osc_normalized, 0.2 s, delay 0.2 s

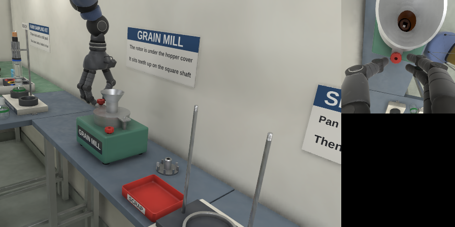R 748 83 180, 1 0 -100, -97 -24 -1, 44, tips 0 -36 176, 15 31 178, -15 31 177. Base. Camera 280 -866 482, 63 71 -31, 76 -64 9

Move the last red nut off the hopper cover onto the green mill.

[-0.004, 0.003, 0.003, 0.000, 0.000, 0.000, 0.50, 0.000, -0.013, 0.011, 0.000, 0.008, 0.008, 0.000, 0.009, 0.008, 0.000, 0.000, 0.000]
